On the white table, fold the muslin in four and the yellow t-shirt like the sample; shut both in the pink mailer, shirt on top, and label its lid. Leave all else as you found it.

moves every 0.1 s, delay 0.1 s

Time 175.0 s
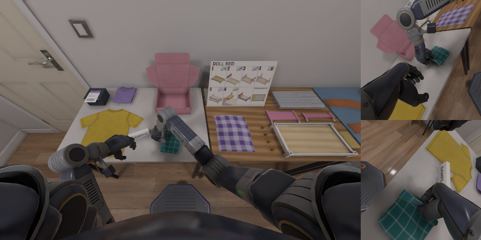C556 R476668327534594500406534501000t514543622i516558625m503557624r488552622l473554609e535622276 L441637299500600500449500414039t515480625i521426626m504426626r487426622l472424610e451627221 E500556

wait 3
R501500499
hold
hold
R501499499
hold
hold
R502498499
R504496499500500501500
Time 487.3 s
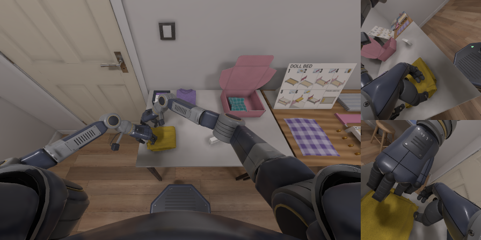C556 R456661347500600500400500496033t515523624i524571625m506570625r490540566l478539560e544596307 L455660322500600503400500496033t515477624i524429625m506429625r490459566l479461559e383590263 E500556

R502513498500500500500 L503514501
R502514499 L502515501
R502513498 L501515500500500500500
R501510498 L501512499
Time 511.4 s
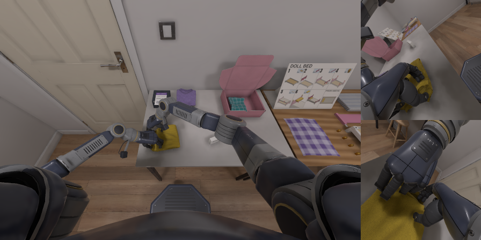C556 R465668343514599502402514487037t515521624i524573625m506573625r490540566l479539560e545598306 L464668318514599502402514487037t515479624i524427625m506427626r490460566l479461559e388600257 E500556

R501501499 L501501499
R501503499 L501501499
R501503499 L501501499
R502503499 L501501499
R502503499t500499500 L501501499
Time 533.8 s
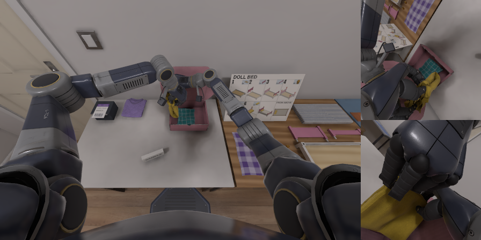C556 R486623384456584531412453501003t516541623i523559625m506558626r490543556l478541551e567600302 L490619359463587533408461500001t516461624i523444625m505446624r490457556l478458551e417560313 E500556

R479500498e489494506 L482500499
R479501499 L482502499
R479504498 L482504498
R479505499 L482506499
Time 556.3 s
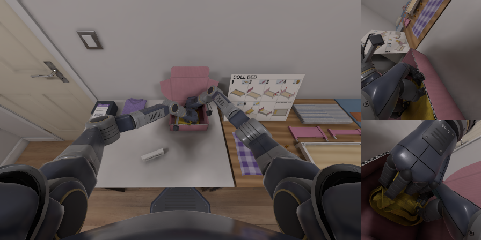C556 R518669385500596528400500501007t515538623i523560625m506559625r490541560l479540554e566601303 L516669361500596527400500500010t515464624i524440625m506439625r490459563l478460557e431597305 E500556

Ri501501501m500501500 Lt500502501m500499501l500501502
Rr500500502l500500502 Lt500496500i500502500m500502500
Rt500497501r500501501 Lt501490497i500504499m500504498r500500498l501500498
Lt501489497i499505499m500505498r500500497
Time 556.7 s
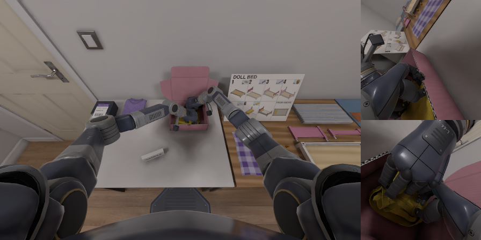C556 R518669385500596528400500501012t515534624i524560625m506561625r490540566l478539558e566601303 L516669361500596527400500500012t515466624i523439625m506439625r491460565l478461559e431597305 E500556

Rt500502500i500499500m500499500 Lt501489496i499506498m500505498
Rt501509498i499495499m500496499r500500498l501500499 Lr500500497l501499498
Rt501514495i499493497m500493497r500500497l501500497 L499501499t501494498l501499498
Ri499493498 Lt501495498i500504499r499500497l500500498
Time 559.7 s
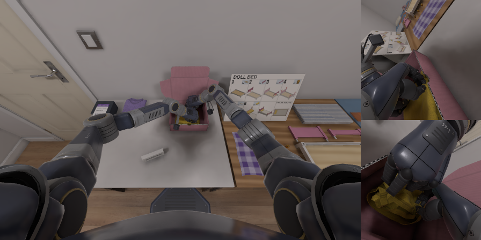C556 R519665384500596528400500501000t515540623i524555625m506556624r490543556l478542551e568601302 L516665360499596527400499500000t515457623i523444625m507445624r490457556l478458551e430595306 E500556

R503491497500500503500 L503492499500500503500
R503491497500500503500 L503492498500500503500
R503493498 L503494498
R502495498500500501500 L503495499500500501500
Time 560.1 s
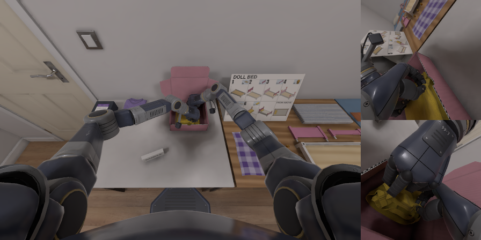C556 R520662384496596528400496501000t515540623i524555625m506556624r490543556l478542551e571601301 L518662360496596527400495501000t515457623i523444625m507445624r490457556l478458551e431593308 E500556

R500497498
hold
hold
R500499499
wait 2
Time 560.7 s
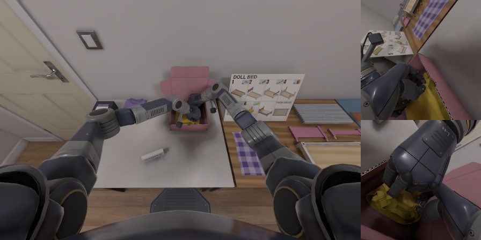C556 R520661384496596527400495501000t515540623i524555625m506556624r490543556l478542551e571602300 L518661360495596527400495500000t515457623i523444625m507445624r490457556l478458551e432592309 E500556

R500497498500500501500 L500498498
R501495499 L501496498501500501500
R503494499500500502500 L503494498501500502500
R504492499500500502500 L505493498500500503500
R505493498500500503500 L506494498500500503500
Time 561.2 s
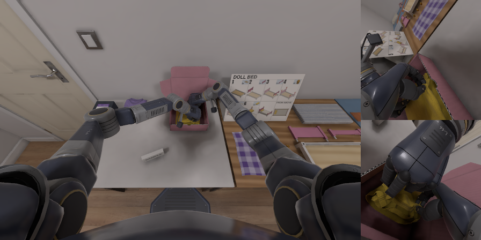C556 R521660384494596527400494500000t515540623i524555625m506556624r490543556l478542551e572601300 L519660360494596528400493500000t515457623i523444625m507445624r490457556l478458551e432591309 E500556

R505494499500500503500 L506496498500500502500
R505498499500500502500 L507498498500500501500
R506499499 L507500499
R507501498 L507501498
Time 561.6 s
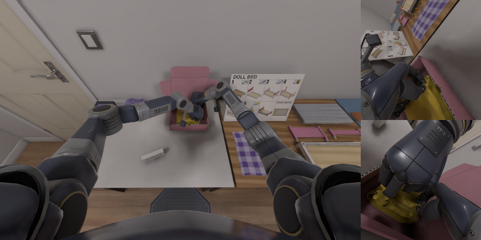C556 R523658384490596527401490500000t515540623i524555625m506556624r490543556l478542551e573602300 L522659360490596527401490500000t515457623i523444625m507445624r490457556l478458551e435589311 E500556

R507502498 L507502498
R505504499 L506503499e508499502
R503504499500500499500 L504504498
R502505499500500498500 L502505499501500498500
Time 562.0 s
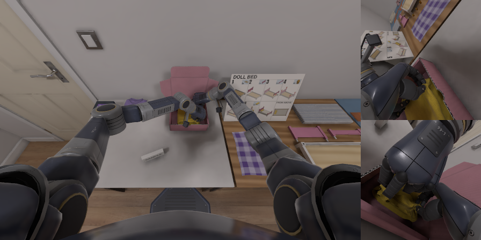C556 R526659384490596527401490501000t515540623i524555625m506556624r490543556l478542551e574602299 L525660360490596527401490501000t515457623i523444625m507445624r490457556l478458551e438589311 E500556

R501506498500500498500 L501506499
R500505498501500498500 L500505499500500498500
R500503499 L500503499
R500501499500500499500 L500501499
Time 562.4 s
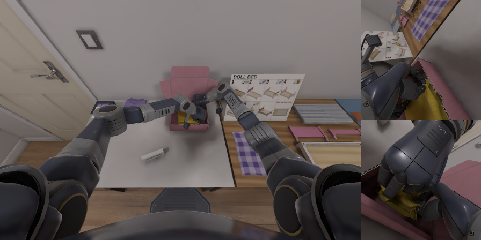C556 R527662384493596527400492500000t515540623i524555625m506556624r490543556l478542551e574602299 L526662360493596528400492501000t515457623i523444625m507445624r490457556l478458551e439590311 E500556

hold
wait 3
Rt502516494i498491497m500493497r500500501l500500501 Lt502485494i499509497m499507497
Rt501507498i498497499m500498499r501498503l500500503 Lt501495498i499504498m499502499r500501502l501501503
Rt500497500i499504500m500503500r500499505l501498506 Lt500506501i500498500m500497501r500502507l501503505
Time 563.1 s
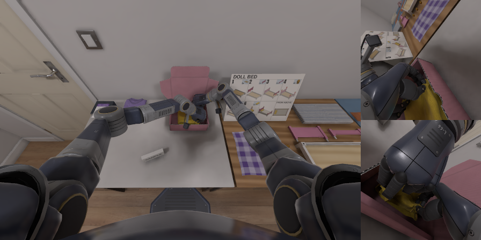C556 R527662384493596527400493500000t515540623i524555625m506556624r490543556l478542551e573602299 L526663360493596528400493501000t515458623i524444625m506445624r490457556l478458551e439591310 E500556

Rt500493501i500506500m500505501r500498505l501498505 Lt500509502i500496500m500495501r500502509l500502504
Rt500492501i500506500m500505501 Lt500510502i501495501m501494501r500501506
Ri500503501r500500502l500500502 Lt500506501m500497501r500501503l500500502
Rt500498500m500501500r500500502l500500502 Lt500502500i500499500m500499500r500500502
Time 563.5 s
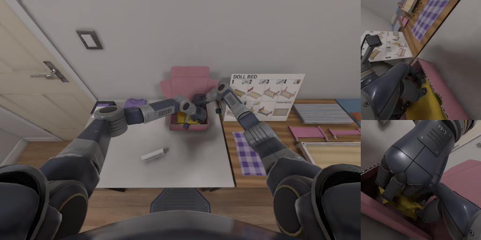C556 R527662384493596527400493500013t515533624i524561625m506561625r490541562l478540557e573602299 L526663360493596528400493501012t515467625i524439625m506439625r490460565l478461556e439591310 E500556

Rr500500502 Lr500500501
Ri500501500m500501500r500500502 Lt500501500i500499500m500499500l500500502
Rt500499500r500500502l501500501
Rt500498500i500502499m500502500 L499500498500500499500t500502500i500498500m500498500
Rr500499501
R499498498500500499500t500498500i500502500m500502500r500499501l500499501 L499499499t500502500i500498500m500498500l501500501
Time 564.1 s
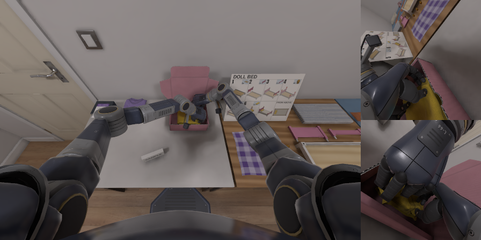C556 R527662384493596527400493500016t515531624i523562625m506562625r490541565l479540559e573602299 L526663360493596528400493501016t515469624i524438625m506438625r490460566l478461559e439591310 E500556

Lt500502500i500498500m500498500
Rt500502500m500499500 L500498499500500499500t500499500i500501500m500501500
Rt501508498i500497499m500496499r500500498l500500498 Lt500499500
R500498498500500499500t501507499i500498499m500497499 Lt500501500i500499500m500499500
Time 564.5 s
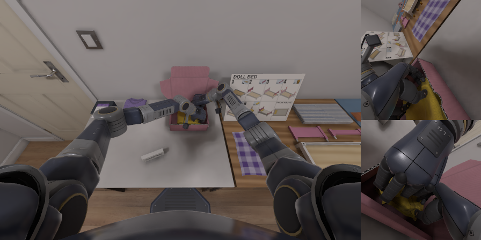C556 R527662384494596527400494500019t515530624i523564625m506564625r490540566l479539560e573602299 L526663360494596528400494501019t515470624i524436625m506436625r490460566l479461560e439591310 E500556

Rt500501500i500499500m500500499r500500499l500500499 L499499498t500502500
R499497498t499494501i500503501m500504501r500500501l501500501 L499498498500501499500t500503500i500497500m500497500
R499496498500500499500t499492501i500504501m500505501r500500502 L499497499500500498500
R499495498500500498500 L499495499500500498500
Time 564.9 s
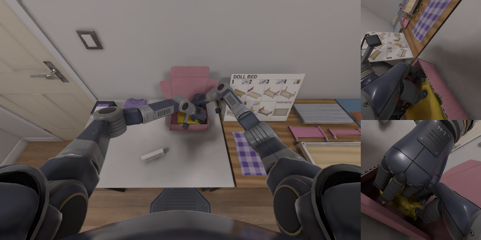C556 R527661383495596527400495500014t515534623i523563625m506563624r490540565l479539559e574602299 L526662359495596528400495501021t515471624i524435625m506435625r490460566l479461560e438591310 E500556

R500494498501500498500 L499494498500500498500i500499500
R500492498501500498500t500498500i500501500m500501500 L498493497t500501500m500499500
R499492497500500498500 L498491497500500498500
R499490497500500498500t500498500i500501500m500501500 L498490497i500499500m500499500
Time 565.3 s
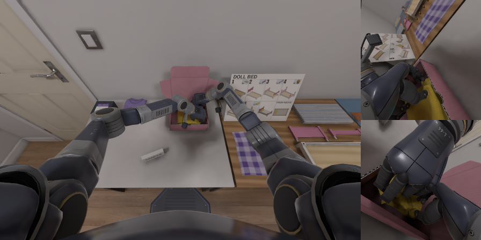C556 R527659383498596528400497500023t515528624i523566626m506566625r490540566l479539559e575602299 L526660359498596527400498501024t515473624i524434625m506434625r490460566l479461560e436592309 E500556

R499489498500500498500 L499490497500500498500
R500488497i500501500m500501500e505494503 L498489497t500501500i500499500m500499500
R500487496 L497487497
R500486496t501499500i500501500m500501500 L496485496t500501500i500499500m500499500e494491503
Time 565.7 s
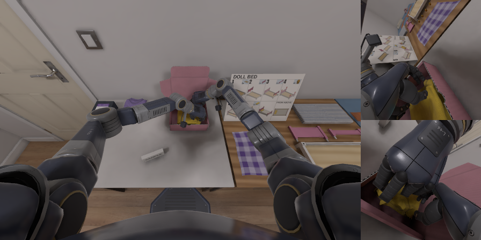C556 R527655382500596528400500500026t514526624i524567626m506567625r490540566l479539559e577601299 L525656358500596527400500501026t515473624i524433625m506433625r490460566l479461560e433591309 E500556

R501484496 L495483495t500501500
R502481495t500499500i500501500m500501500 L493482495t500501500i500499500m500499500
R502480494 L492481495
R502479494t500499500i500501500m500501500 L491481495t500501500i500499500m500499500
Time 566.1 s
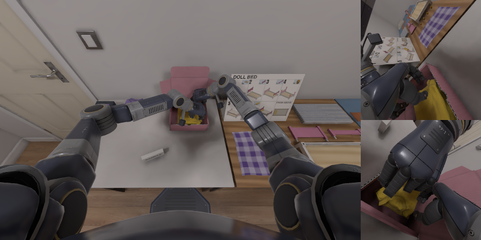C556 R527648381500596528400500500028t515525624i524568626m506568625r490540566l479539559e580600298 L523649357500596527400500501028t515474624i524432625m506432625r490460566l479461560e429588310 E500556

R502479494 L491481495
R504480494499502500500 L489481496500499500500
R506480493499505500500 L486481496499496500500e486489500
R507479491499506500500 L484480496498494500500
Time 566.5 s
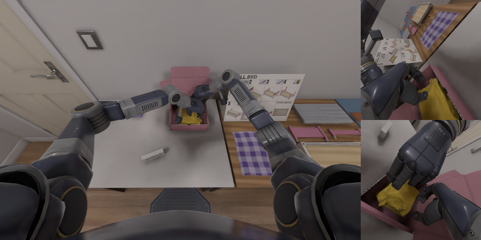C556 R529640379500596527400500502029t515525624i524569626m506569625r490540566l479539559e583599297 L519641355500596528400500500029t515475624i524431625m506431625r490460566l479461560e424585310 E500556

R509479490498507500500 L481480496497493500500
R511479490498507500500e513495496 L478480497497493500500
R512479489498507500500 L476481497498493500500
R513479489498507500500 L475481498498493500500
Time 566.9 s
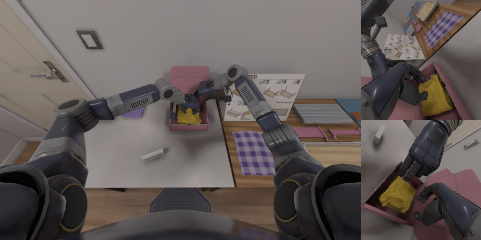C556 R533630375503597525401500512029t515525624i524569626m506569625r490540566l479539559e588598295 L511632354498597524400500490029t515475624i524431625m506431625r490460566l479461560e416580308 E500556

R513480489498507500500 L476482498497493500500e482490493
R512481489498508501500 L478483499497491499500e483489493
R512482489498512501500 L479484500498488499500
R511484488497515501500 L479484501498485499500
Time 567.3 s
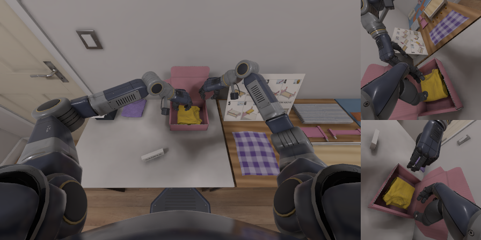C556 R539622371505597522403500523029t515525624i524569626m506569625r490540566l479539559e594597291 L501625354496598520402501479029t515475624i524431625m506431625r490460566l479461560e407576305 E500556

R511484488497516501500 L480484501498484500500
R512485489498516501500 L481485501498484500500
R511487489498515501500 L482486502498485499500
R510489490498513501500 L484489503498487499500
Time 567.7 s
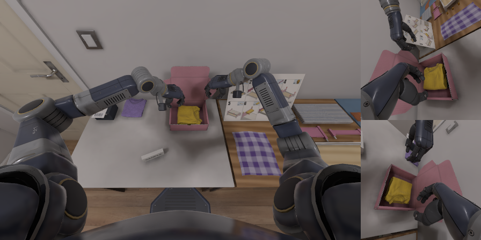C556 R544615366508598517411500545029t515525624i524569626m506569625r490540566l479539559e597598287 L492618354493598516410501456029t515475624i524431625m506431625r490460566l479461560e402573302 E500556

R509490491498511501500 L486491503498489500500
R507492493498509501500 L489492502499491500500e495492498
R506494494499507500500 L491493501499493500500
R504495495499505500500 L493495501499495500500
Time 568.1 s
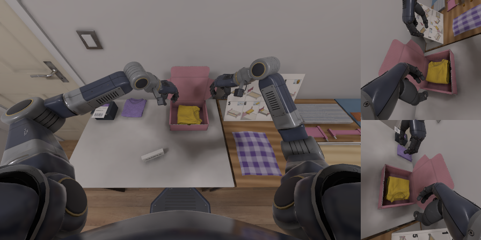C556 R548611362509599512420500560029t515525624i524569626m506569625r490540566l479539559e599598285 L486614356492599512419500441029t515475624i524431625m506431625r490460566l479461560e399570300 E500556

R503497496499503500500 L496496500500496500500
R502498498500502500500 L497498500
R500498498
hold
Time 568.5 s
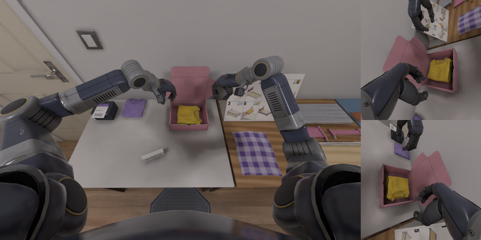C556 R550610361509599511424500565029t515525624i524569626m506569625r490540566l479539559e600598284 L483613356491599511423500437029t515475624i524431625m506431625r490460566l479461560e398569300 E500556

hold
R500500499
hold
hold
R500500499
L500499499
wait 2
L499499500500499499500
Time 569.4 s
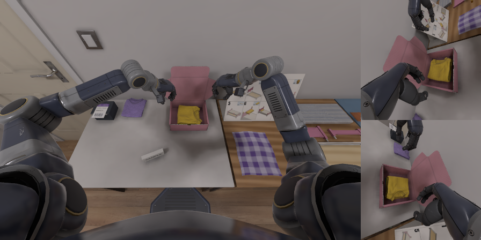C556 R550610361509599511424500565029t515525624i524569626m506569625r490540566l479539559e600599284 L483613357491599511423500437029t515475624i524431625m506431625r490460566l479461560e398569300 E500556

L498498501499498499500
L496496503499496498500
L495494505498494497500
L493493507497492497500
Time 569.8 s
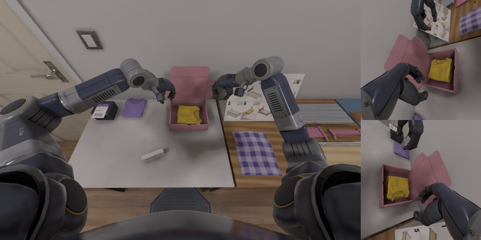C556 R550610361509599511424500565029t515525624i524569626m506569625r490540566l479539559e600599284 L483612358492599510425501434029t515475624i524431625m506431625r490460566l479461560e398569299 E500556

L493492509497491496500
L492492512497490496500
L491493513497490496500
L492493513497490495500
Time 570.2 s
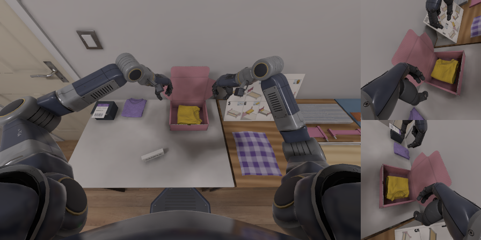C556 R550610361509599511424500565029t515525624i524569626m506569625r490540566l479539559e600599284 L480609362497600504434501425029t515475624i524431625m506431625r490460566l479461560e397569299 E500556

L492494513497489495500
L493494513497489495500e503498503
L493495514497490496500e502495503
L493496514497490496500
